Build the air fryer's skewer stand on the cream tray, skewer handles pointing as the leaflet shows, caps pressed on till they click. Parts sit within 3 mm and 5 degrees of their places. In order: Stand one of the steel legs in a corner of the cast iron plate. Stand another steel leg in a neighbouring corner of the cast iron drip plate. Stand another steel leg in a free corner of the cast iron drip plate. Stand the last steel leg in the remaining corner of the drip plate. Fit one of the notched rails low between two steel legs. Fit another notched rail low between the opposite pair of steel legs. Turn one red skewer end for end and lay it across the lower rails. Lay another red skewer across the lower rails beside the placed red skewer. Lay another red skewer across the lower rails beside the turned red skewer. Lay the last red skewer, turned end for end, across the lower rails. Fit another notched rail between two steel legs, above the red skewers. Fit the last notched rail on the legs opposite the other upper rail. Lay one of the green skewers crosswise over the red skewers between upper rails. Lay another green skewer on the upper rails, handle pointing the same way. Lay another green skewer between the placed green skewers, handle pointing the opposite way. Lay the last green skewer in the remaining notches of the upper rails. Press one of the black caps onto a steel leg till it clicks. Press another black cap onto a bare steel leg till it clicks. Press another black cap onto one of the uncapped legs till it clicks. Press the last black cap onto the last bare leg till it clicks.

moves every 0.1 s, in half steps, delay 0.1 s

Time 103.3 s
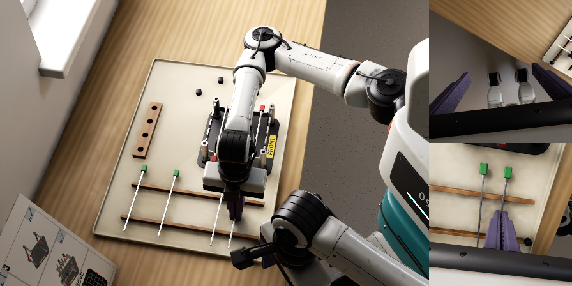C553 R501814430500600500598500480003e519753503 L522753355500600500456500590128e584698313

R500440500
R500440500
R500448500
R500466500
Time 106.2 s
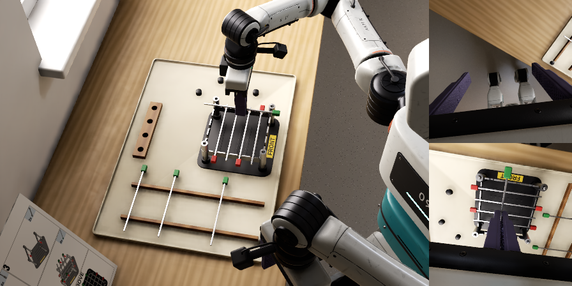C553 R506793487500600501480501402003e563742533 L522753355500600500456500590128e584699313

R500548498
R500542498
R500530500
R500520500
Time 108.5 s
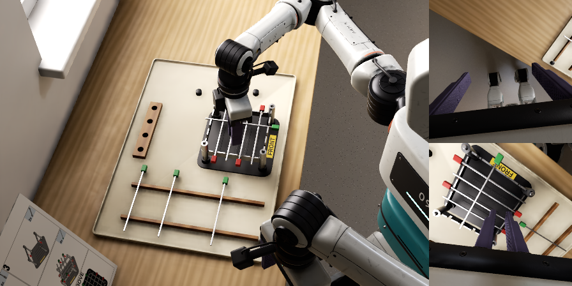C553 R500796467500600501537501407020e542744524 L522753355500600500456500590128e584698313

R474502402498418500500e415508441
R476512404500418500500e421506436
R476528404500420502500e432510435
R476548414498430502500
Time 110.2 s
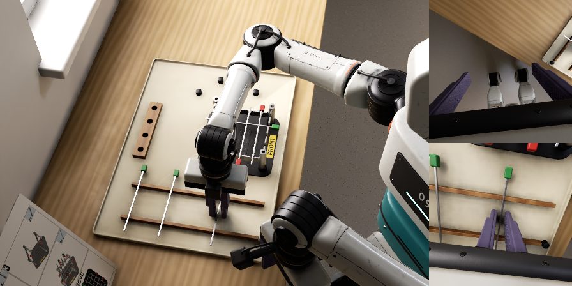C553 R491815432500600500598500480003e518752503 L522753355500600500456500590128e584699313

R500490500
R500472500
R500454500
R500440500
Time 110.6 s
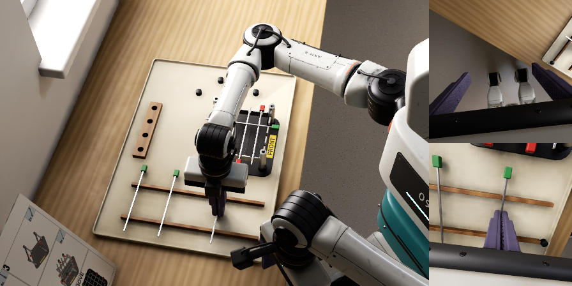C553 R491809432500600499598500480003e518750503 L522753355500600500456500590128e584699313

R500440500
R500448500
R500466500
R500486500
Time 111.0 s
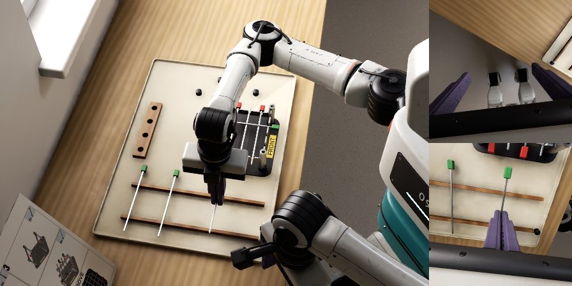C553 R491798432500600499598500480003e517748501 L522753355500600500456500590128e584699313

hold
hold
hold
hold
R503486510500512500500
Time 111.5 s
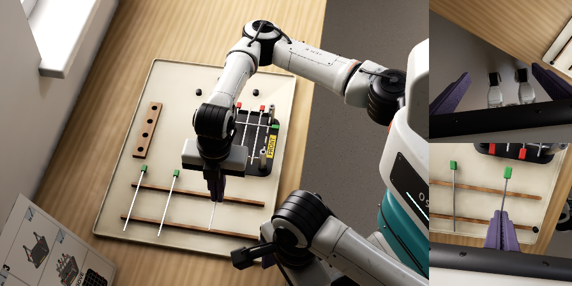C553 R491798432500600500598500480003e517747501 L522753355500600500456500590128e584699313

R507468523500526500500
R513448540500546500500
R517438555500562498500
R518442565500572498500
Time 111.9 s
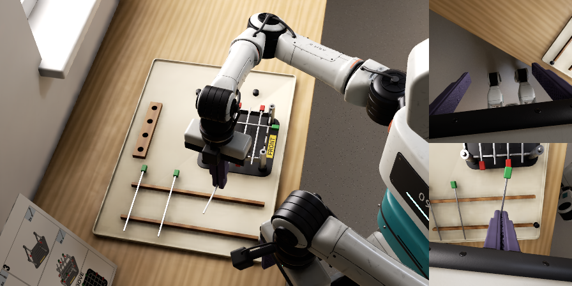C553 R494788441500600499586500449003e522744507 L522753355500600500456500590128e584699313

R520456567502576498500
R520476567502578498500
R520492569500578498500
R520500569500578500500
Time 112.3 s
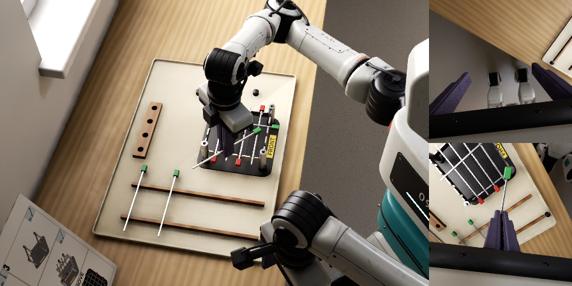C553 R498781456500600499543499410003e532743517 L522754355500600500456500590128e584699313

R520504567502576500500
R519514561502570498500
R515526554500562498500
R511532538500544500500
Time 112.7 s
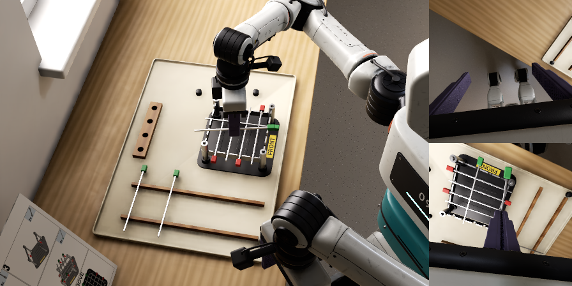C553 R502785469500600500491500400003e545743526 L522754355500600500456500590128e584699313

R505532521500524500500
R501520508
hold
hold
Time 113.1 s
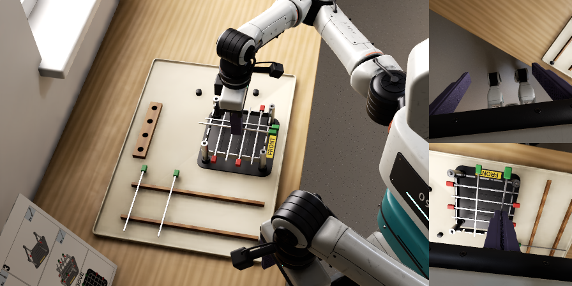C553 R503789472500600500480500402003e549743528 L522753355500600500456500590128e584699313

hold
R500514498
R500532498
R500544500
R500548500
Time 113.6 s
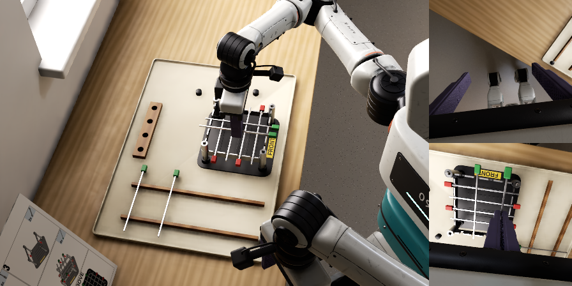C553 R503795472500600500480500402003e550743528 L522753355500600500456500590128e584699313

R500542500
R500530500
R500520500
R500512500
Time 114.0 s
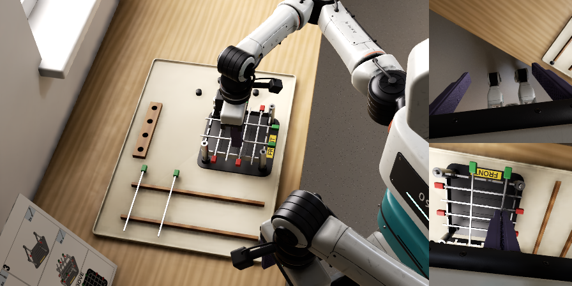C553 R503802472500600500480500402003e552743529 L522753355500600500456500590128e584699313

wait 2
R500500500
hold
R500500500502500500517
hold
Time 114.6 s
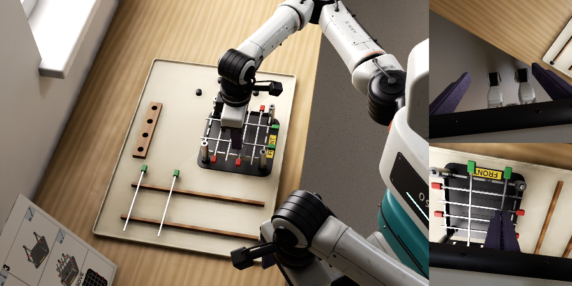C553 R503803472500600500480500402003e552743529 L522753355500600500456500590128e584699313

R500500500500500500500
hold
hold
hold
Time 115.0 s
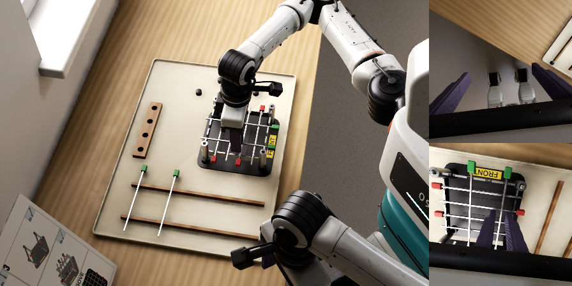C553 R503803472500600500480500402020e552743529 L522753355500600500456500590128e584699313

R500496500
R500472500
R495448495500496500500
R473446487500480500500
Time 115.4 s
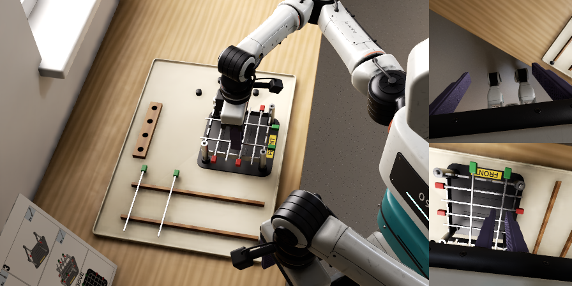C553 R502796471499600500483500401020e550743528 L522753355500600500456500590128e584699313

R449458475500462500500
R418476460500442500500
R396492449500424500500e405502436 Le500500500
R386500443500416500500
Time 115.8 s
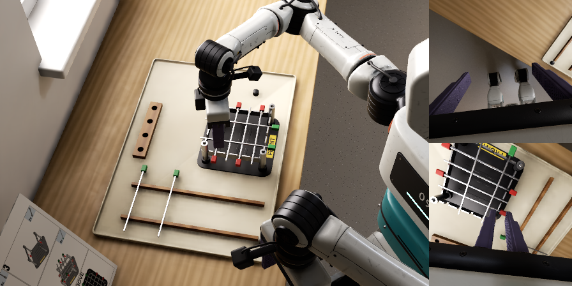C553 R483791462501600500531499405020e533744518 L522753355500600500456500590128e584698313

R384502443500414502500
R384512443500412502500
R384520443500414504500
R388542446500416504500
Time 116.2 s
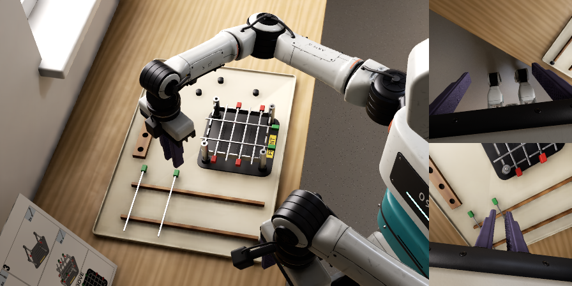C553 R461793451502600499578498438020e515745498 L522753355500600500456500590128e584698313

R395564451501422504500
R420578464501442504500
R448576477500464504500
R473560491500482504500
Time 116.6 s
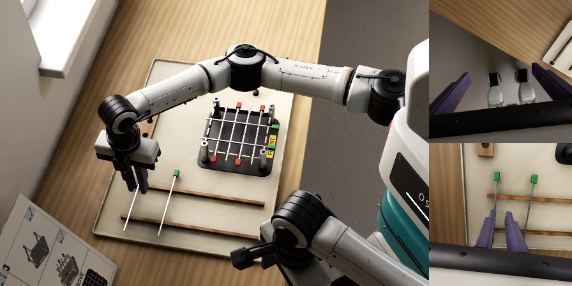C553 R444808443502600500597498478020e507748480 L522754355500600500456500590128e584698313

R490540499
R498526502
R500516502
R498510500
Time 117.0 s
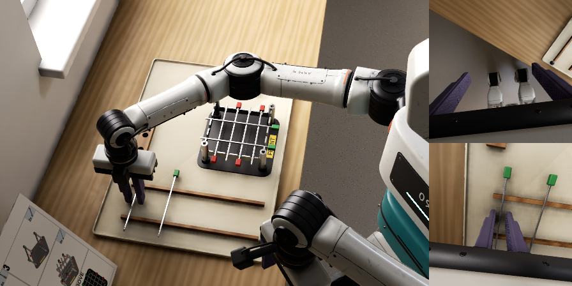C553 R442815442500600500598500480020e507751480 L522753355500600500456500590128e584698313

hold
R500500500
hold
R500500502500500500480
R500500500
hold
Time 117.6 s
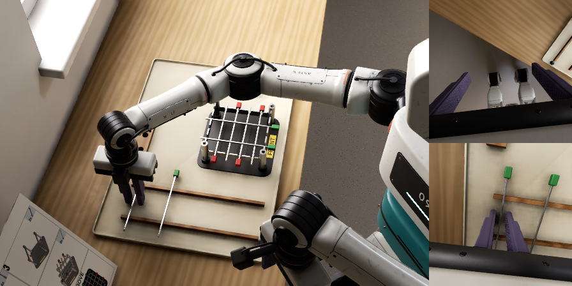C553 R442815442500600500598500480020e507751480 L522753355500600500456500590128e584699313

hold
hold
hold
R500496500
R500482500
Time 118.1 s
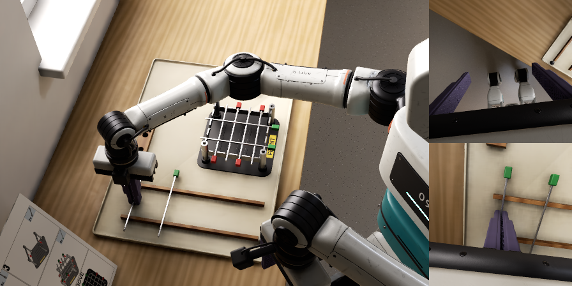C553 R442815442500600500598500480003e507751480 L522753355500600500456500590128e584699313

R500464500
R500446500
R500436500
R500442500
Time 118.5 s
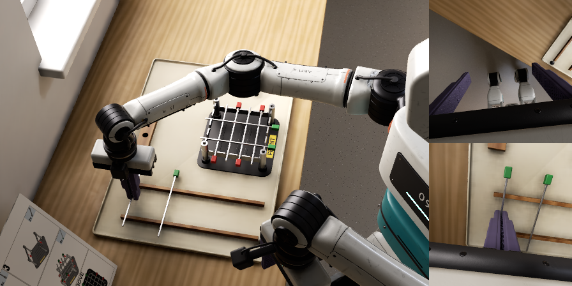C553 R442804442500600500598500480003e507747480 L522753355500600500456500590128e584698313

R500456500
R500476500
hold
hold
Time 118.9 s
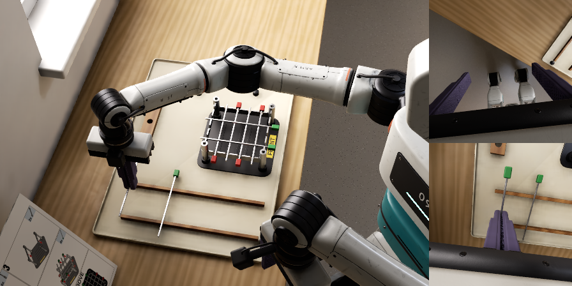C553 R442798442500600500598500480003e507744479 L522753355500600500456500590128e584699313

hold
hold
R515492510500490500500
R533482522500474500500
R562470540500454500500
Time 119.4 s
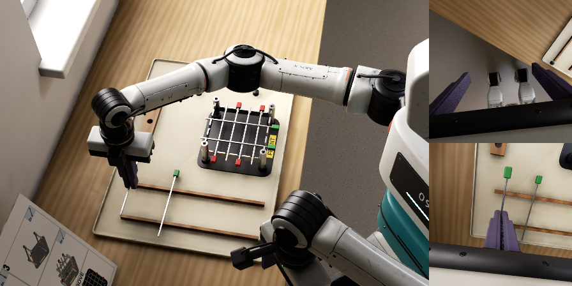C553 R446796445499600500599501489003e508744484 L522754355500600500456500590128e584699313

R586462553500438498500
R599460561500428498500
R605464563500424498500
R605476565500422496500
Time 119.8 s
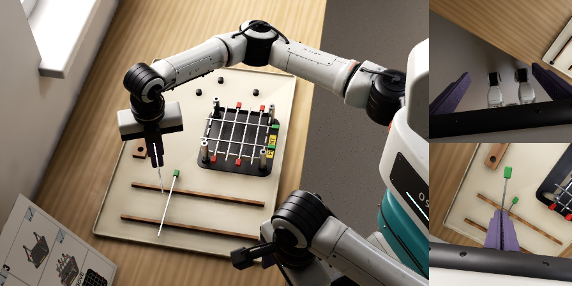C553 R463789455498600500594502534003e520744505 L522753355500600500456500590128e584699313

R605488565500420496500
R607496566500420496500
R605498563500422496500
R598500559500428496500
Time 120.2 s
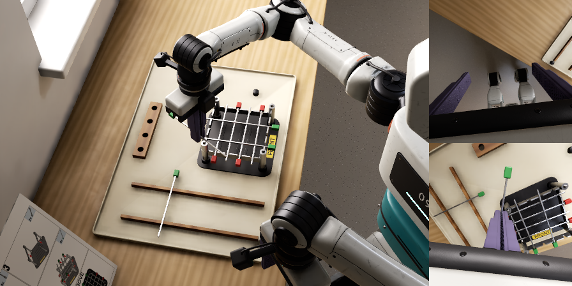C553 R486786470498600500559501581003e539744523 L522754355500600500456500590128e584699313

R584504553500438496500
R558510537500458496500
R530516520500476498500e532506516
R511514505
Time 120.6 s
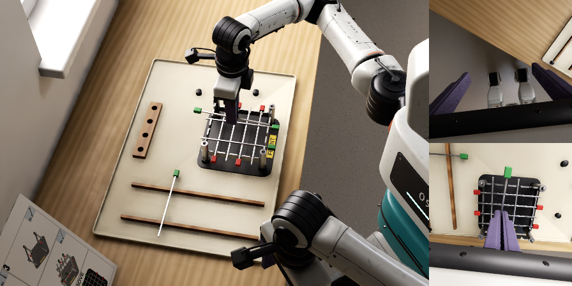C553 R502788480500600500521500598003e554744530 L522753355500600500456500590128e584699313

hold
R500500500
hold
R498502500
R498514500
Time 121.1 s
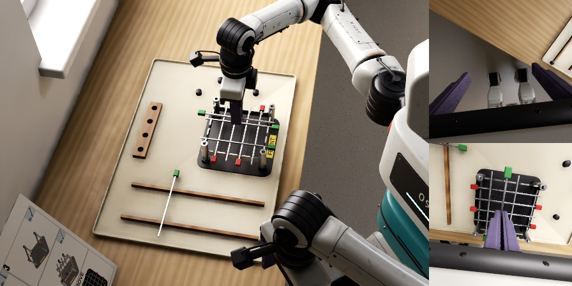C553 R503789480500600500520500598003e554744530 L522753355500600500456500590128e584699313

R500530500500498500500
R502544502
R500548500
R500542500
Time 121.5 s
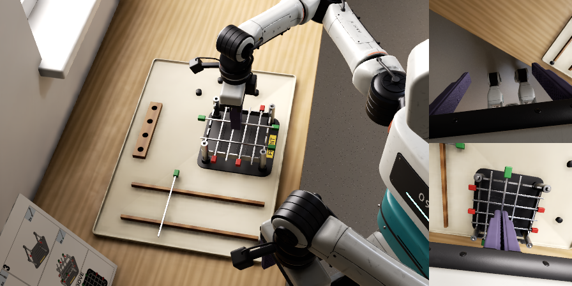C553 R503797480500600500520500598003e556744531 L522753355500600500456500590128e584699313

R500532500
R500520500
R500512500
hold
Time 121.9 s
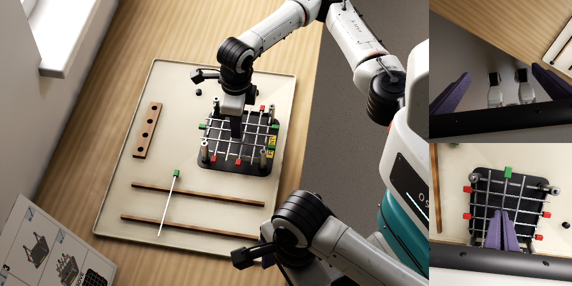C553 R503803480500600500520500598003e557744531 L522753355500600500456500590128e584699313

hold
hold
R500500500500500500517
hold
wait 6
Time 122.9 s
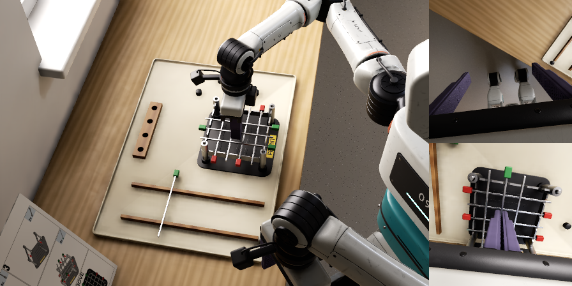C553 R503803480500600500520500598019e557744531 L522753355500600500456500590128e584699313

hold
hold
R500486500
R498460500500502500500
R489450489500512500500
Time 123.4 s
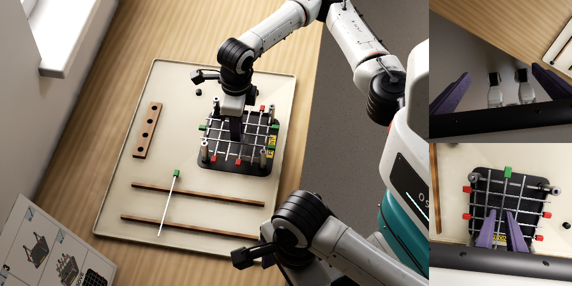C553 R503799480500600500520500598020e557744531 L522753355500600500456500590128e584699313

R475462473500528500500
R455478454500548498500
R437492438500570498500
R427498426500582500500e408502442
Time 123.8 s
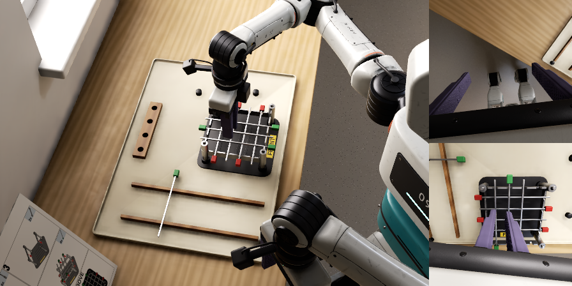C553 R493793470501600500553500585020e542744524 L522753355500600500456500590128e584699313

R423500422500586502500e411496437 Le500498498
R423502422500586502500
R423506422500586502500
R423522422500584502500
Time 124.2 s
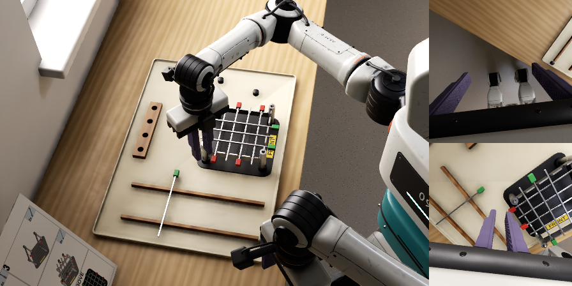C553 R476794453501600500594499535020e523744509 L522754355500600500456500590128e584698313

R425544426500582502500
R437564438500568502500
R457576458500548502500
R476568479500528504500
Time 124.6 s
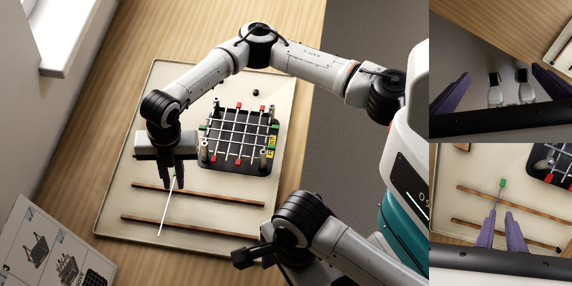C553 R464804440501600500599499488020e513748494 L522754355500600500456500590128e584698313

R489548493
R496530498
R500522502
R500514502
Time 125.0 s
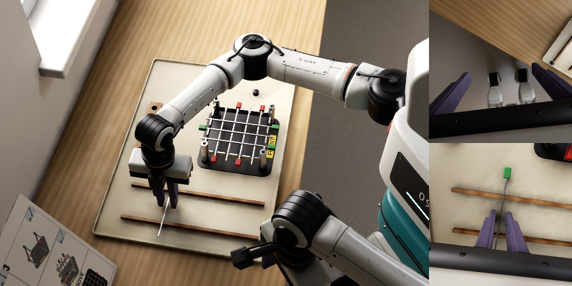C553 R462814438500600500598500480020e513751494 L522753355500600500456500590128e584698313

hold
hold
hold
R500500500500500500480
hold
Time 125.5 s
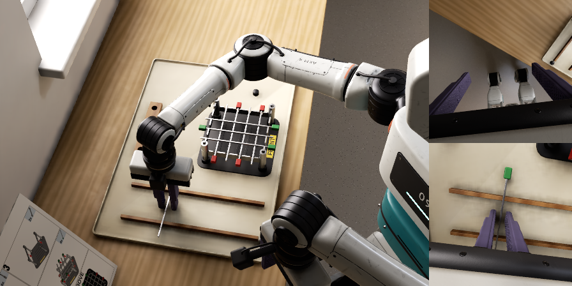C553 R462815439500600500598500480020e513751494 L522753355500600500456500590128e584698313

hold
hold
hold
hold
R500490500
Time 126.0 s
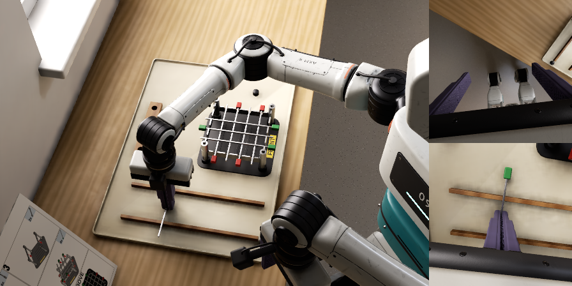C553 R462815439500600500598500480003e513751494 L522753355500600500456500590128e584698313

R500472500
R500454500e498476500
R500440500
R500440500
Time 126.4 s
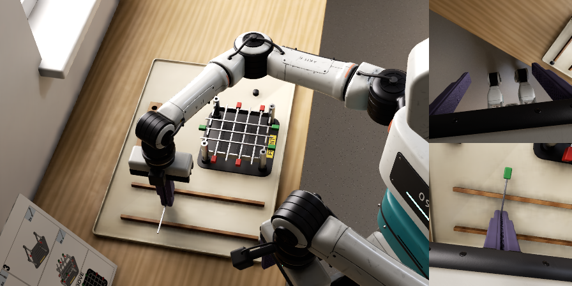C553 R462808439499600500598501480003e513747494 L522754355500600500456500590128e584699313

R500448500
R500466500
R500486500
hold
